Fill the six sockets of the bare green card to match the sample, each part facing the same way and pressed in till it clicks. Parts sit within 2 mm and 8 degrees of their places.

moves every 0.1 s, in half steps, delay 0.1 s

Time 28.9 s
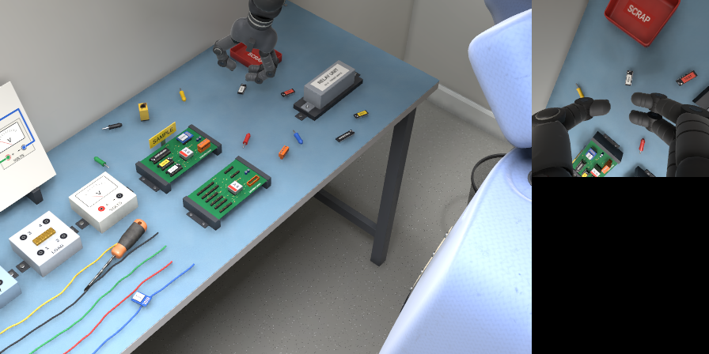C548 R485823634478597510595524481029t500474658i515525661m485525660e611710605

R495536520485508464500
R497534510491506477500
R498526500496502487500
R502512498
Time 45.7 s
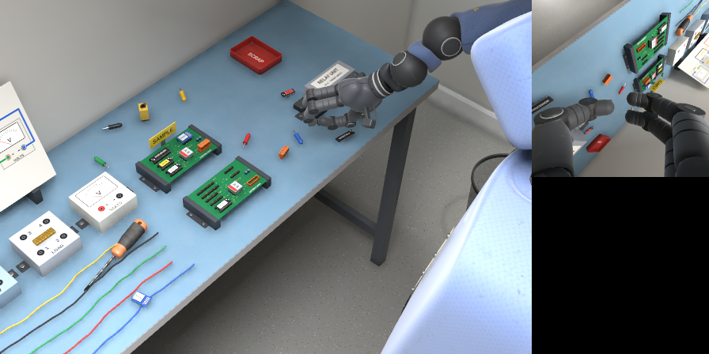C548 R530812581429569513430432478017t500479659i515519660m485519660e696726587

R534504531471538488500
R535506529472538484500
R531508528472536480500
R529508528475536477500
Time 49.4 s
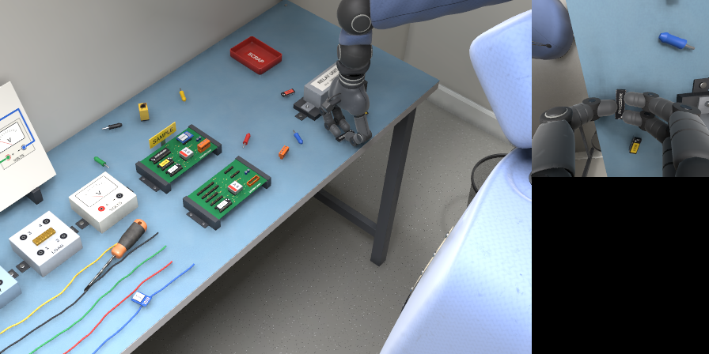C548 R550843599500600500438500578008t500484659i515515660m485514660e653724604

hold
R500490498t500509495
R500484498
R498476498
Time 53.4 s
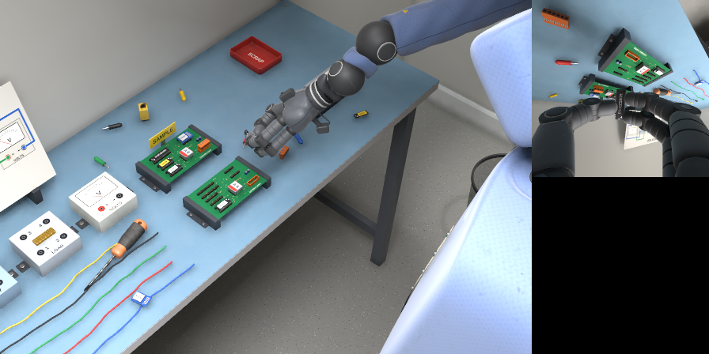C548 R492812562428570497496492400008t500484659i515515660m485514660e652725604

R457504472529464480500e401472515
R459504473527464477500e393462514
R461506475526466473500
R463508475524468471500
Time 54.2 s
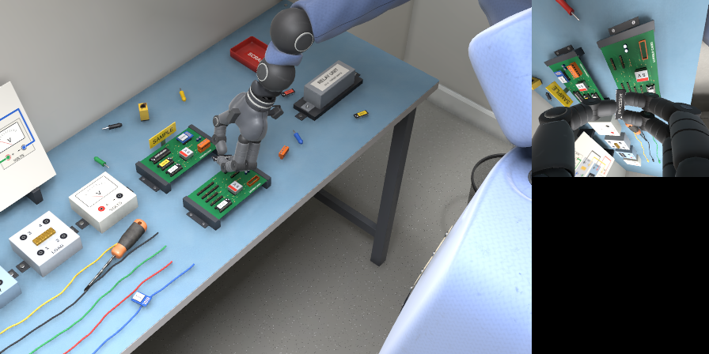C548 R477818553464593495550515415008t500484659i515515660m485514660e601709604

R466518479515468462500
R468526480511470459500
R472532482509474461500
R480534485508482471500
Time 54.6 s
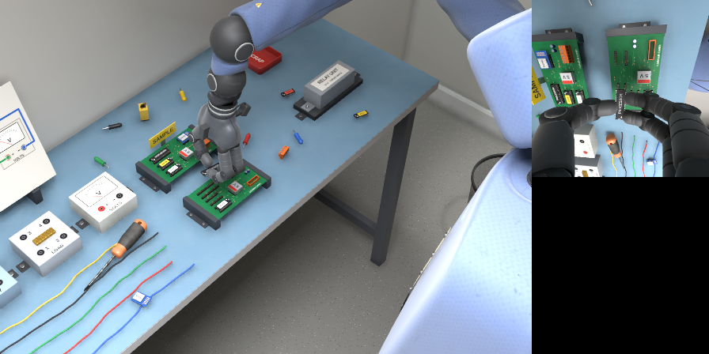C548 R471824549488599498569506428008t500484659i515515660m485514660e577702597

R489532491504490482500
R499528496501496492500
R500520498
R501514496502500500500
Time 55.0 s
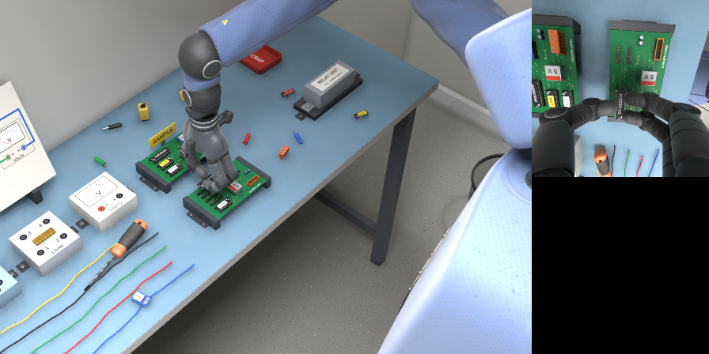C548 R470831548500600499574499433008t500484659i515515660m485514660e561704590

R499512496
R499510496
R500508498
R502504498
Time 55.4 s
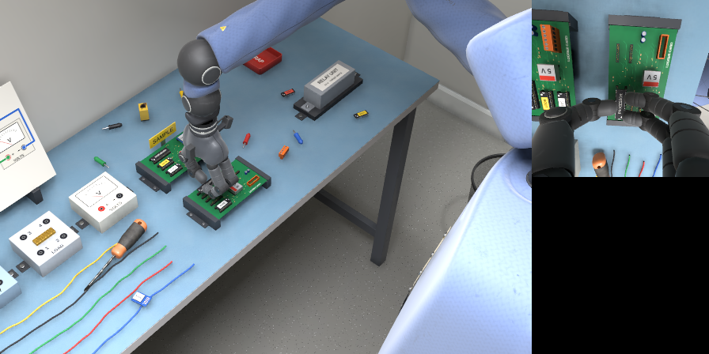C548 R469833548500600500575500433008t500484659i515515660m485514660e560706590

R502502498
R500502498
hold
hold
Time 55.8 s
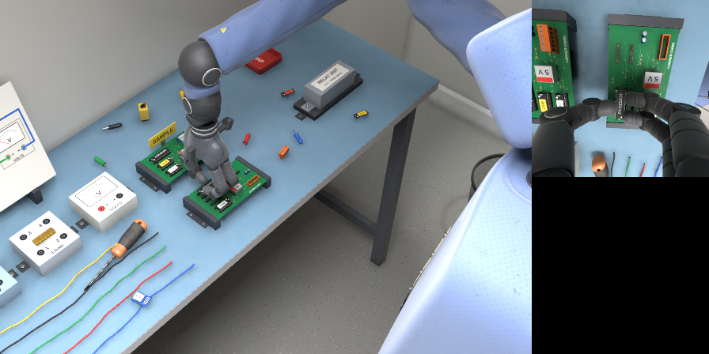C548 R469835548500600500574500433008t500484659i515515660m485514660e560707590

R501498496
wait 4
R501498496
R501500496500498500500
R501502496
R500504498
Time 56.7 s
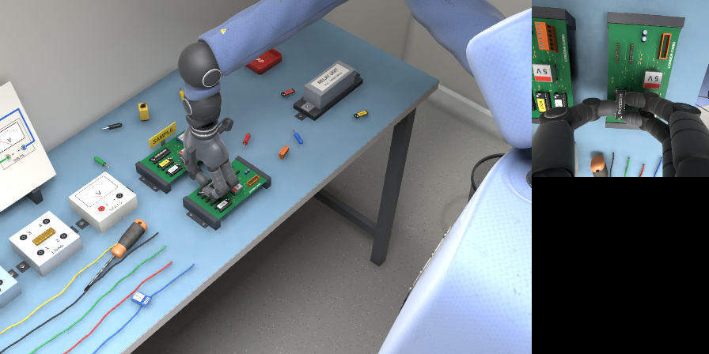C548 R469835548500600500575500434008t500484659i515515660m485514660e560707590

R500504498
R502504498
R502504496
R501504496
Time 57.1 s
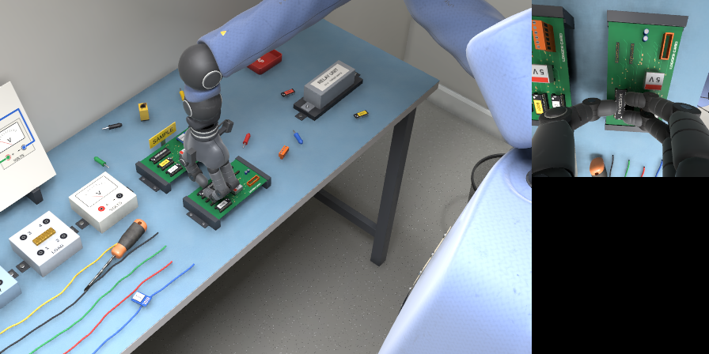C548 R469836548500600500575500434008t500484659i515515660m485514660e560708590

R500498498
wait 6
R501502496
R501506496
R501510496
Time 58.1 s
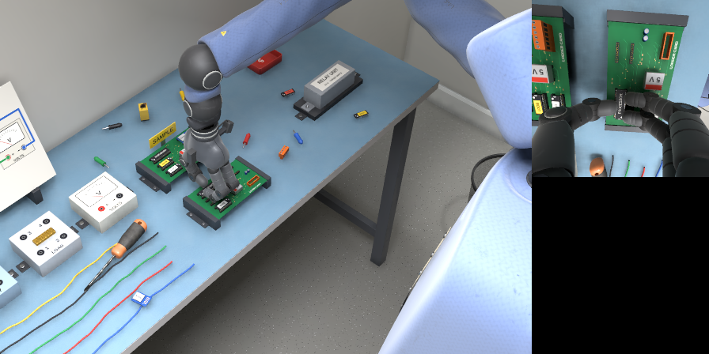C548 R469837548500600500575500434008t500484659i515515660m485514659e560708590

R500516498
R500520498
R502522498
R502526498
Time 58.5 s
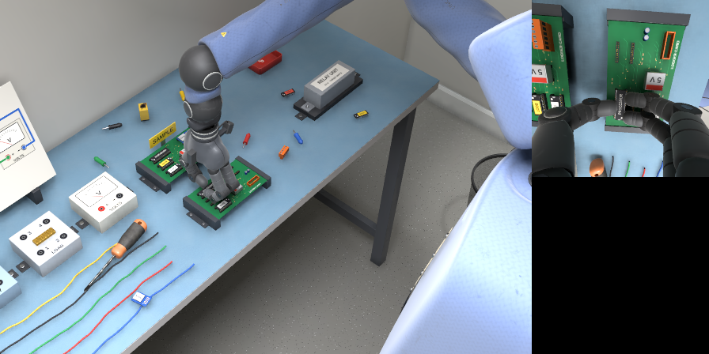C548 R469837548500600500575500434009t500484658i515515659m485514658e560709590

R502530498
R500498498500500500500
hold
hold
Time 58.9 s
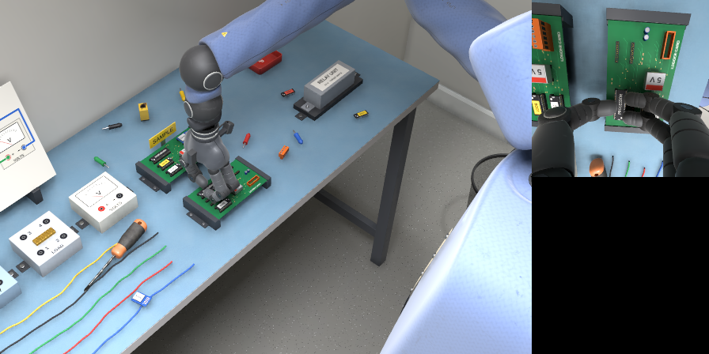C548 R469837548499600500575500434008t500484658i515515660m485514659e560709590

hold
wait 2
Rt500508496
R502500496500500498500t500504498i500496499m500497499
R502498496t500499500i500501500m500500501
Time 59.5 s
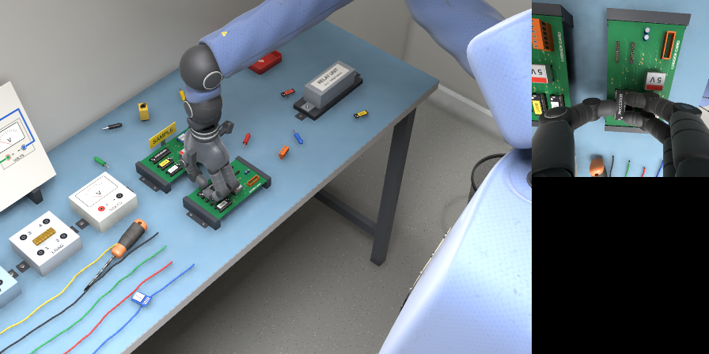C548 R469837548499600500575500434008t500484659i515515660m485514659e560709590

Rt500498500i500502500m500502500
Rt500497500i500504500m500504500
R500498498t500496500i500505500m500505500
R500494498t500490501i500509500m500509501
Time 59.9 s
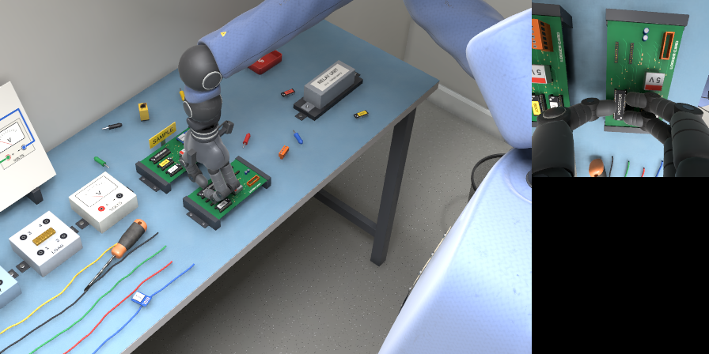C548 R470837548500600500575500434012t500482658i515517660m485516659e560709590

R499478496501502504500t500489501i500507500
R499460492499504510500t500494500
R498448486495506524500
R497444477493510537500t500501499
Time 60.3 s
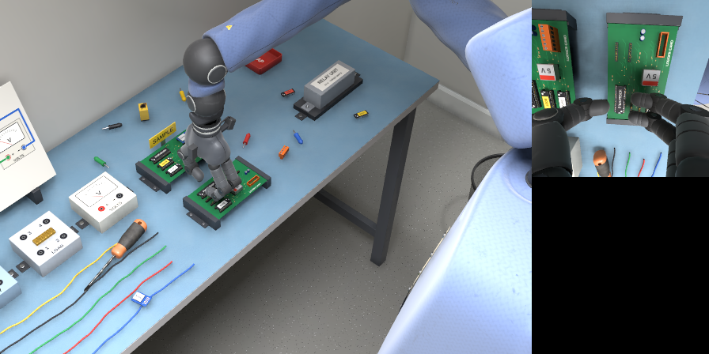C548 R469832547495600499574503432029t500472659i515524660m485524660e563707591

R495448473490514545500t500501500m500501500
R492458469486516547500e615536543
R488466466482516546500e610550537
R487470464480516546500e607560532
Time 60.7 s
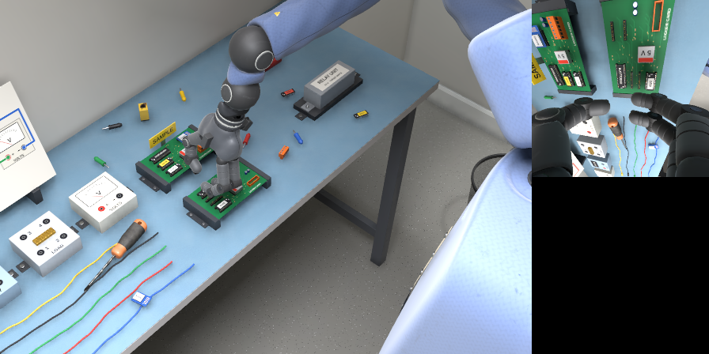C548 R466821540460591493560521423029t500473659i515525660m485524660e589712602

R485474460476516545500e606570526
R484474456472518543500
R479476447467520536500
R474476440462520529500
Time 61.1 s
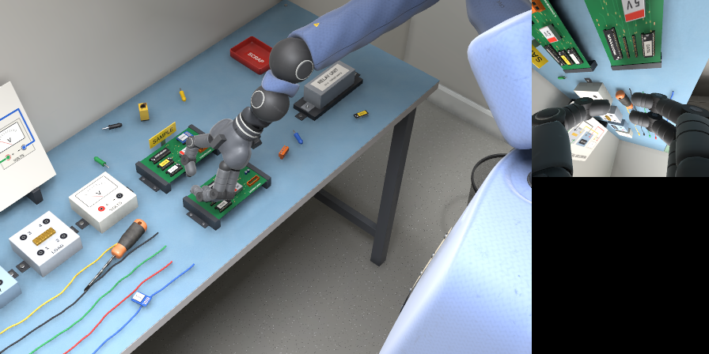C548 R463816533436576486544522413029t500473659i515525660m485525660e603722605

R467482429460522515500
R462484420458526501500e463534491
R457488414457526492500e441524488
R457494414457526490500e436526484
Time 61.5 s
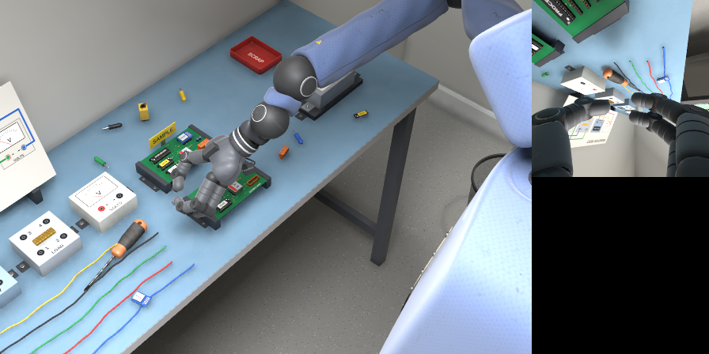C548 R455812517428566478526496404029t500473659i515525660m485525660e602733604

R460502416459524487500
R462504420464524481500
R463510425474524470500
R466512433485522462500e372466457
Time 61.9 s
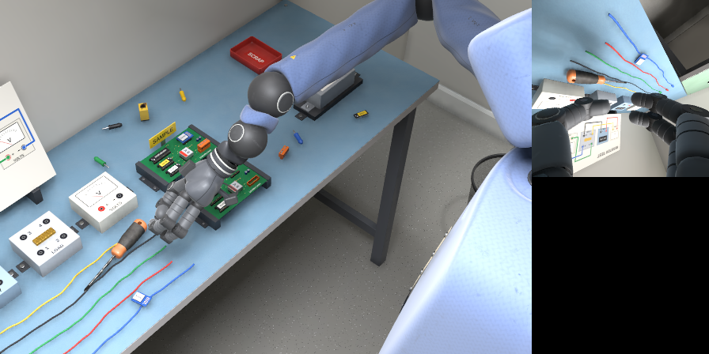C548 R447813500432568472505467406029t500473659i515525660m485525660e586738600

R469512444495520457500e360438445
R474514452502520454500e357434433
R477514457508518451500
R479518463512516451500
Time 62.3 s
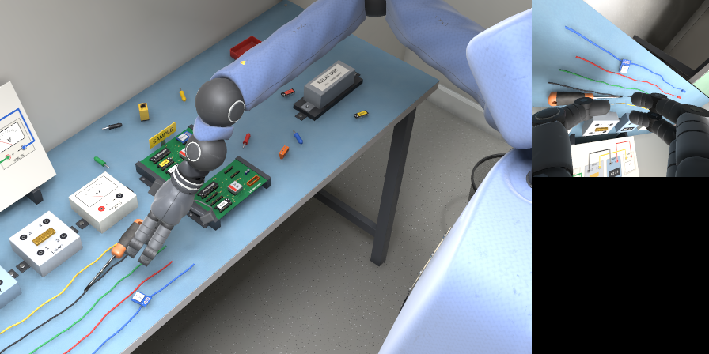C548 R440818488457588479477467408029t500473659i515525660m485525660e549725584

R480522465516516452500e366472400
R482526467518516454500
R486534470518514458500e385460388
R487538476519510462500e394436381
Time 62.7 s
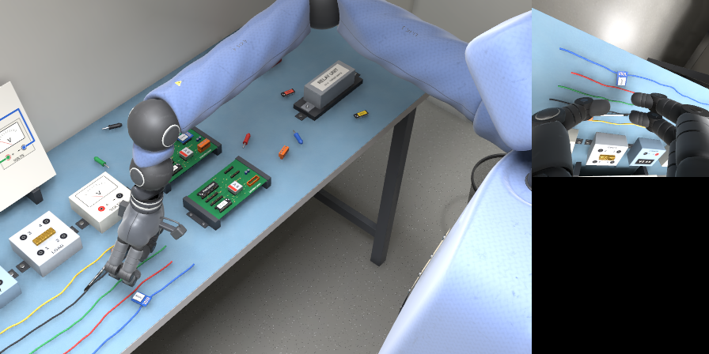C548 R437823482483598491461485409029t500473659i515525660m485525660e529721568

R490536485516508474500e424442405
R495530489508504485500e454458436
R500518498e478478467
Re493496489
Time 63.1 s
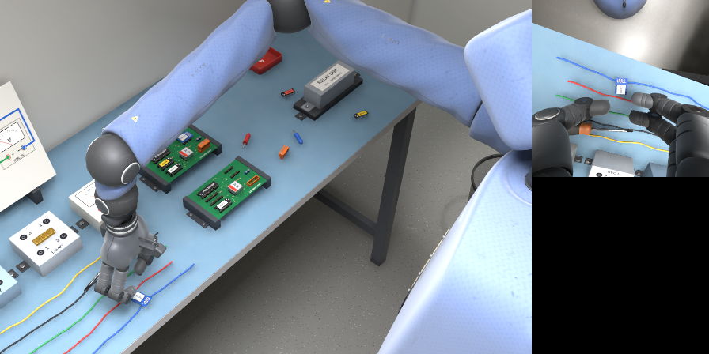C548 R436831479500600500455500411029t500473659i515525660m485525660e512708549

hold
hold
hold
hold
hold
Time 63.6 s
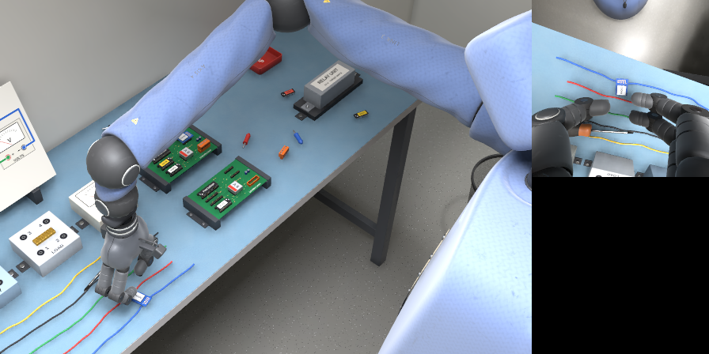C548 R436831479500600500456500410029t500473659i515525660m485525660e511707547

R507516493
R514534486
R516544484502500500500
R514542488
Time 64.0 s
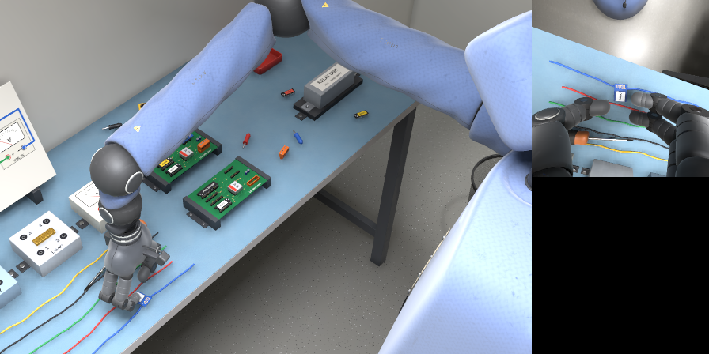C548 R438836478500600500456500410029t500473659i515525660m485525660e511710548

R507536491
R502524496
R502512498
hold
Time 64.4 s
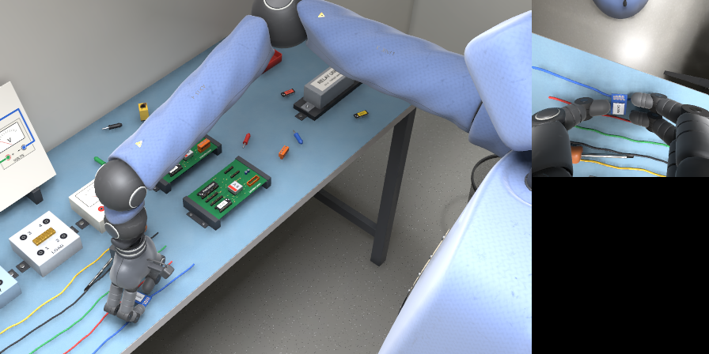C548 R439844477500600500456500410029t500473659i515525660m485525660e510716547

R500498498
hold
Rt500504500i500496500m500496500
Rt500505500i500495500
Rt500505500i500495500m500496500
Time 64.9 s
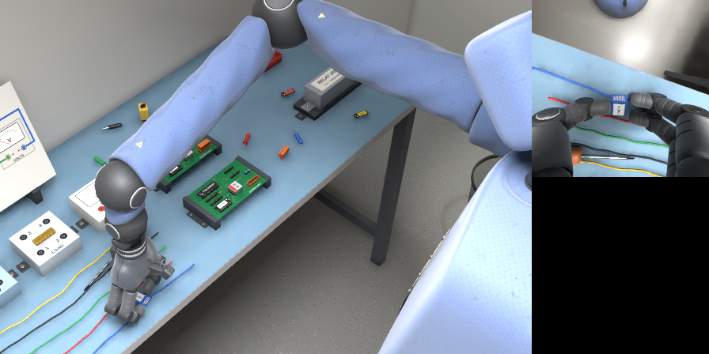C548 R439844477500600500456500410026t500475659i515523660m485523660e510716547

Rt500503500i500495500m500495500
Rt500503500i500495500
Rt500498500i500499500m500496500
Rt500500499i500499499m500499500
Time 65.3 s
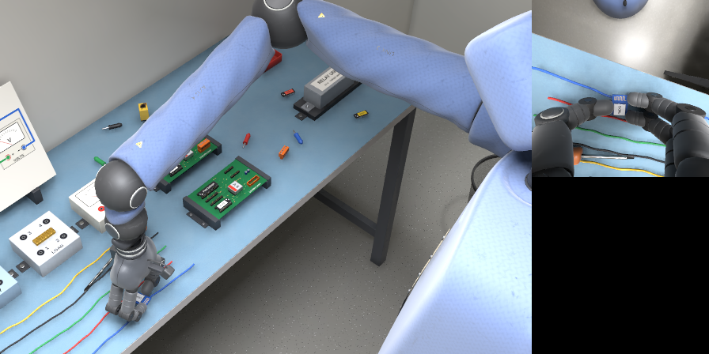C548 R439843477500600500456500410017t500479659i515519661m485518660e510716547

Rt500502498i500498498m500499499
Ri500498499
R500494498t500503499i500498499m500498499
R500486498i500498500
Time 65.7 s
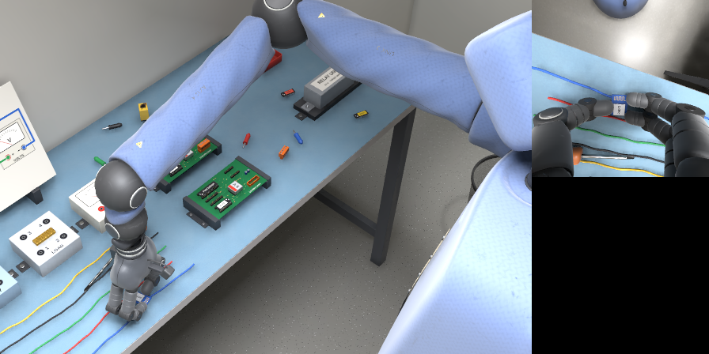C548 R439843477500600500456500410016t500479658i515518659m485518659e510716547

R501476496
R501470496
R500480498
R500492498
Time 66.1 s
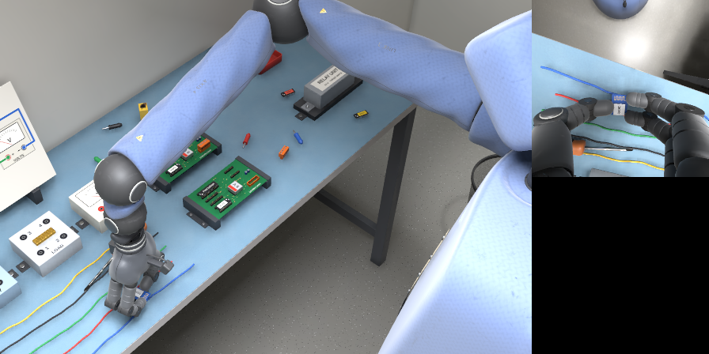C548 R439839477500600500455500410016t500479658i515517660m485517659e511713547

hold
hold
R502480500498500504500
R506460503495498507500e524478531
R511448511492494517500
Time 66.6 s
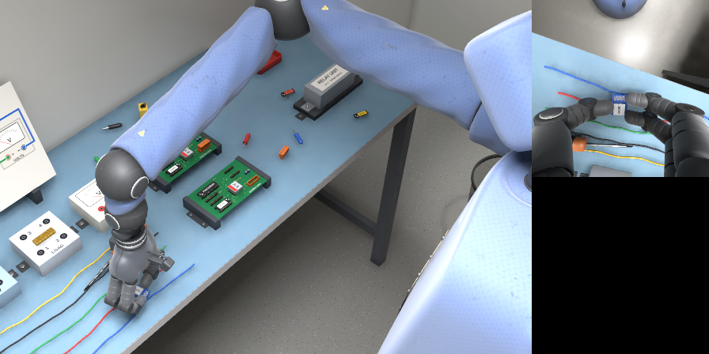C548 R439836477498600499456498410016t500479658i515517660m485517659e512712548

R514448520486492526500
R519456527484490532500
R519462527485490534500
R519468527488488533500
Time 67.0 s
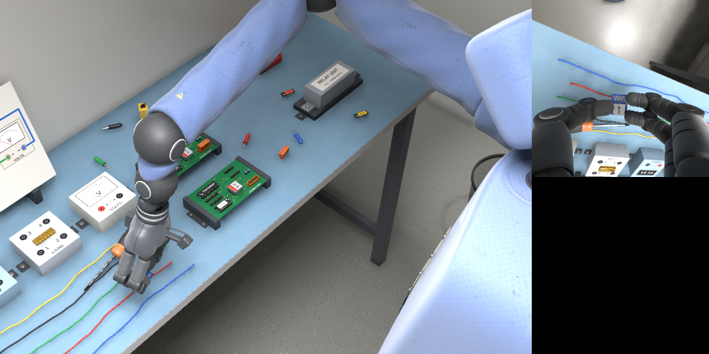C548 R442826482479597489464482409016t500479658i515517660m485517659e526708565

R518472529488488533500
R520476531489488535500e614532585
R522478533491486537500
R524478535493486535500
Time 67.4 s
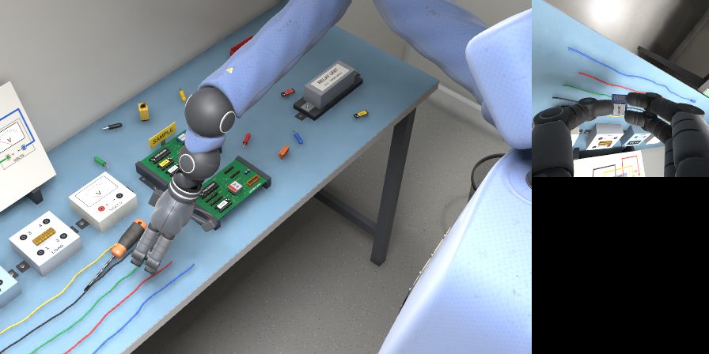C548 R445820488457588479478468408016t500479658i515517660m485517659e547713583

R525480540495486536500
R525482544499486536500
R528484548504486535500e627544551
R533482557512484532500
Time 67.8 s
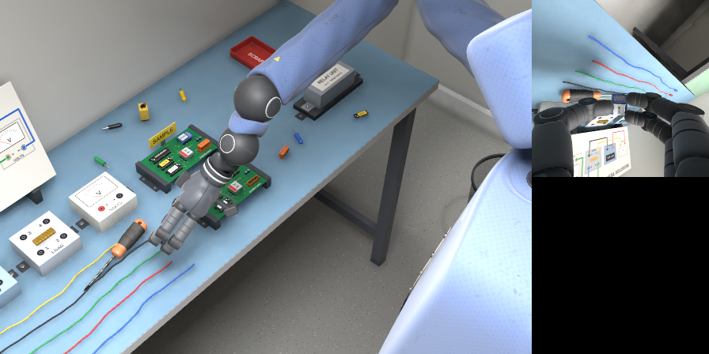C548 R451815499436572472499464407016t500479658i515517660m485517659e579724599

R536482563519482527500
R537486569526482519500
R539486572528482514500e588488520
R539490572531482510500e579478516
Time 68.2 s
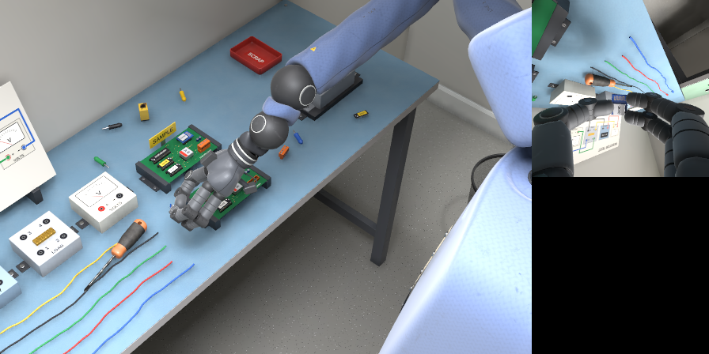C548 R458812512429566475515479403016t500479658i515517660m485517659e596725603

R537492569533482508500
R537496569533482508500
R537498569533482508500e574490508
R537502569532484502500e558480505
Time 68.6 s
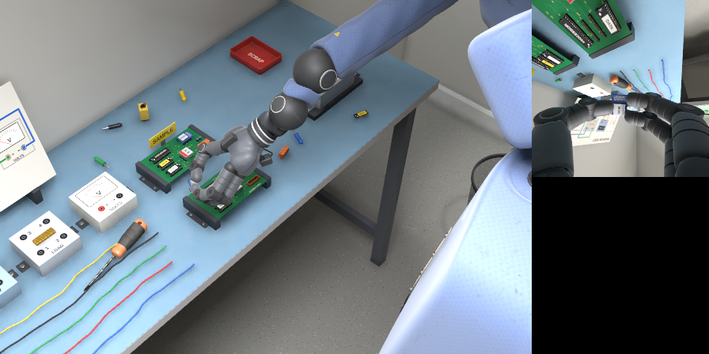C548 R467811530427566482531507405016t500479658i515517660m485517659e615721606

R534504565533484496500e538472503
R529506556530486486500
R526504550529486480500
R521508543526486473500
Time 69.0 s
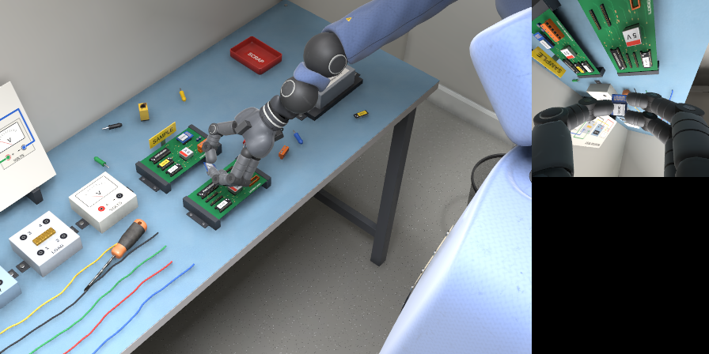C548 R474813544434574489543525413016t500479658i515517660m485517659e619713606

R517508539522488469500
R516508534519488466500e437438488
R514508532517488466500
R512510530515490464500
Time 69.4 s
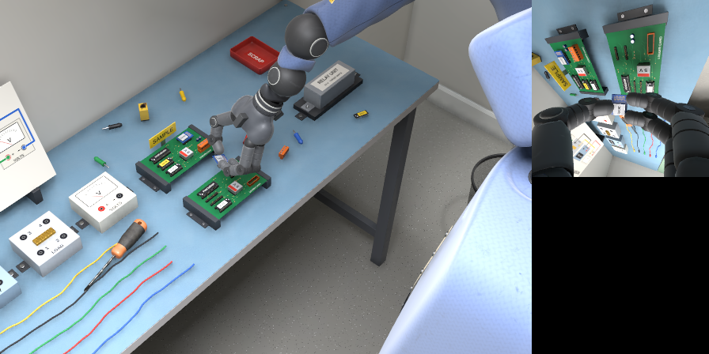C548 R478816551450587494555526421016t500479658i515517660m485517659e612704605

R511512528513490461500
R509514525511490461500
R509518523509490463500
R507524521507490463500
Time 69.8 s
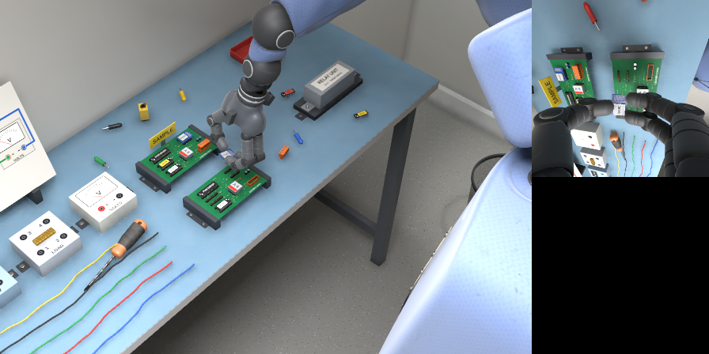C548 R481820558475597498568516428016t500479658i515517660m485517659e596695601

R508528519505492462500
R504532513504494470500e421498474
R501532506502496482500e442506480
R502526500501498490500
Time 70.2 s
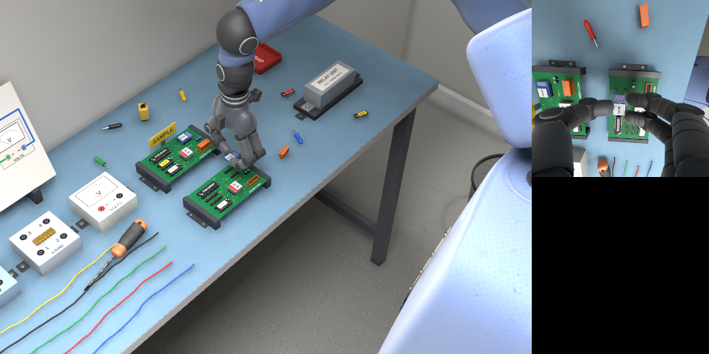C548 R483827562497600499574501433016t500479658i515517660m485517659e579692596

R502520498502500496500
R501514496
R501512496
R500510498
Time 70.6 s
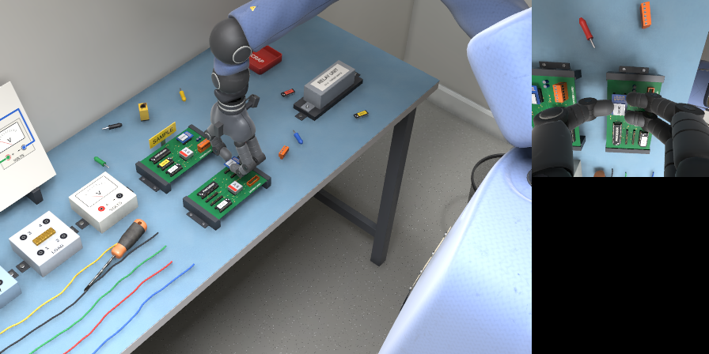C548 R483831563500600500574500433016t500479658i515517660m485517659e574694594

R500508498
R498504498
R501502496
R501500496
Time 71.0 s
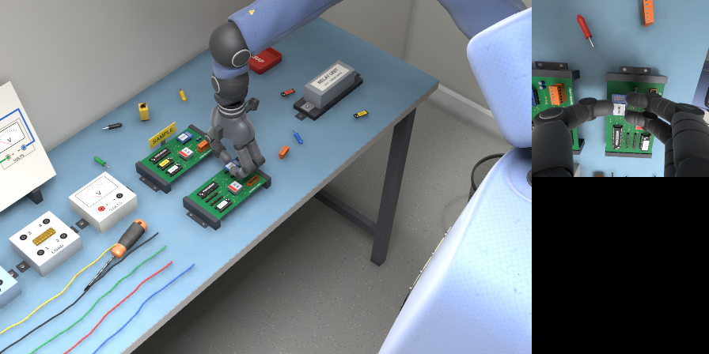C548 R483833563500600500574500433016t500479658i515517660m485517659e573696594

R500500498
hold
hold
Ri500497499m500499500
hold
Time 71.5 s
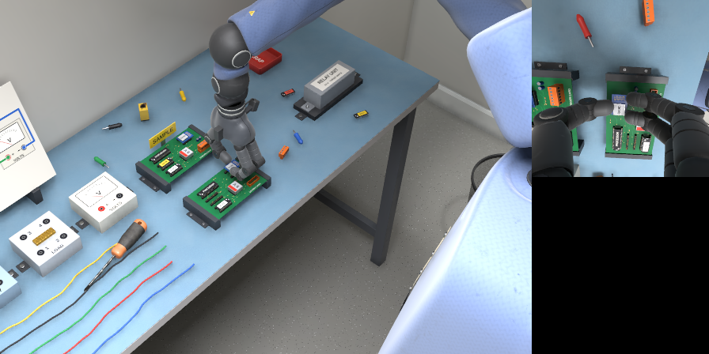C548 R483834563500600500574500433016t500479658i515517660m485517659e573696594

hold
R501500496
R501502496
R500504498
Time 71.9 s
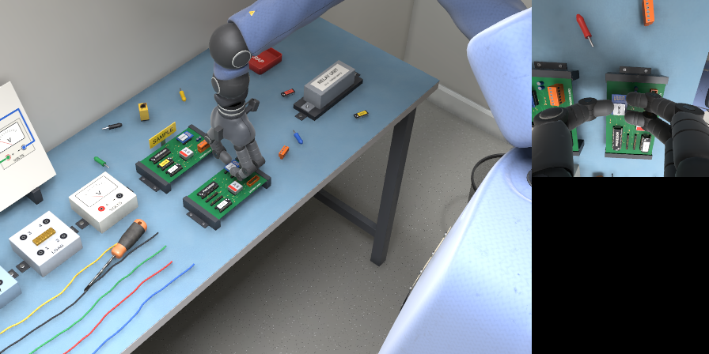C548 R483834563500600500574500433016t500479658i515517660m485517660e573696594

R500504498
R501504496
R501504496
R502504498
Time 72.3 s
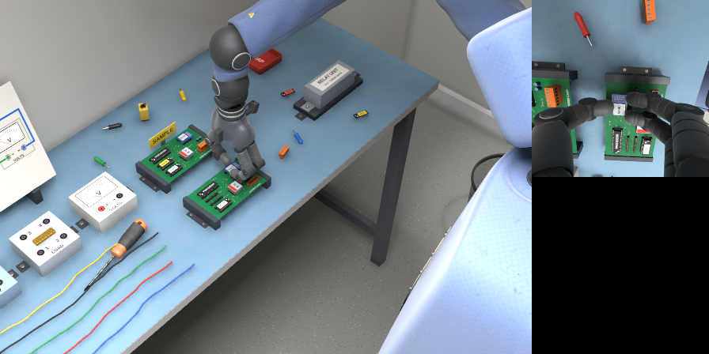C548 R483835563500600500574500433016t500479658i515517660m485517660e573697594

R502504498
R500504498
R500498498
hold
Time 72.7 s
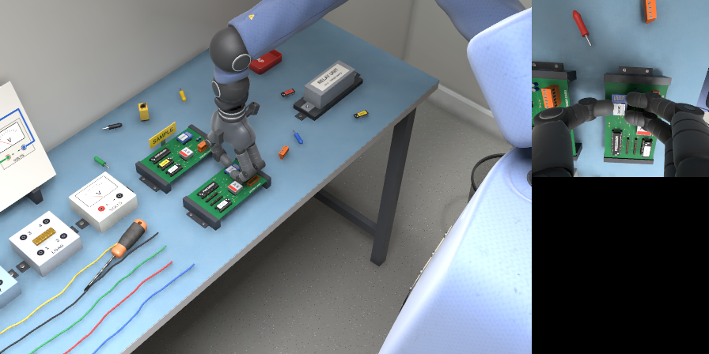C548 R483836563500600500574500433016t500479658i515517660m485517659e573698594

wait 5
R501502496
R501506496
R500510498
R500514498
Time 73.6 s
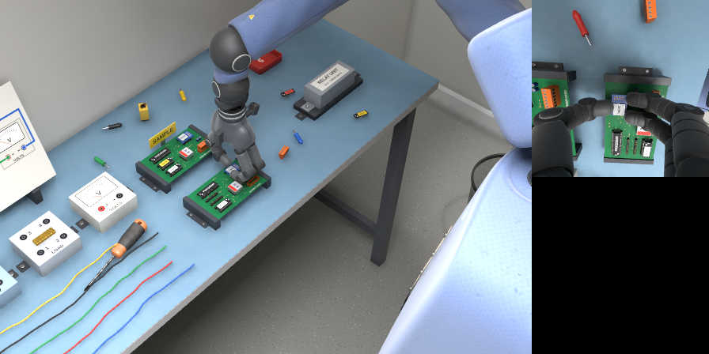C548 R483837563500600500574500433016t500479658i515517659m485517659e573698594

R500520498
R500524498
R500526498
R502530498
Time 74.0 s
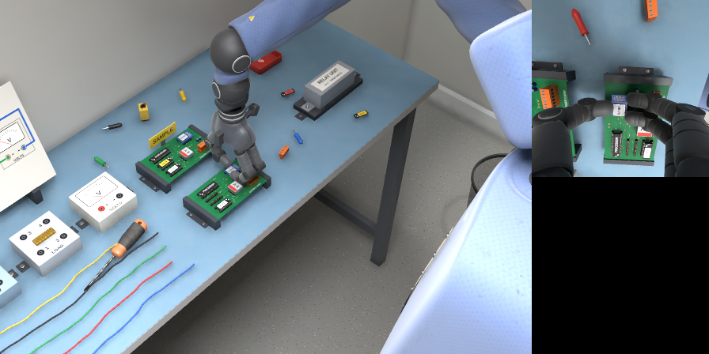C548 R483837563500600500574500433017t500478657i515517658m485518658e573699594

R500498498
hold
hold
hold
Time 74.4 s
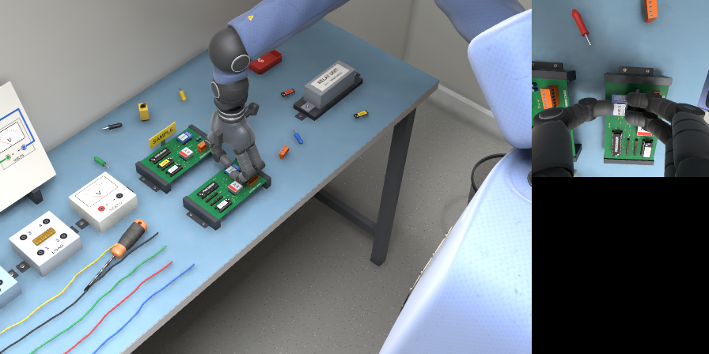C548 R483837563500600500574500433016t500479658i515518659m485518659e573699594

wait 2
R500500498i500498500m500498500
R500498498t500501500i500499500m500499500
Rt500499500i500501500m500501500
Rt500498500i500502500m500502500
Rt500496500i500504500m500504500
Rt500495500i500505500m500505500
